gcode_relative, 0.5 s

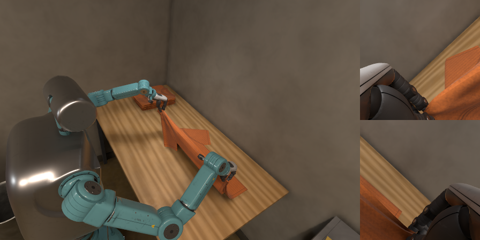R 642 -305 1026, 10 0 -100, 100 0 10, 0, tips 15 34 125, 21 50 125, 5 50 125. L 640 314 1026, 10 0 -100, -100 -1 -10, 0, tips 16 -35 125, 22 -50 126, 2 -50 126. Base. Camera 76 -666 1788, 48 65 -59, 84 -53 10

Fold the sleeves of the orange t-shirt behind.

T1 G91 G1 X20.6 Y0.1 Z41.6 A-0.2 B-1.9 C0.0 S0.4
T2 G91 G1 X20.8 Y0.2 Z41.1 A-0.4 B-2.0 C0.0 S0.0
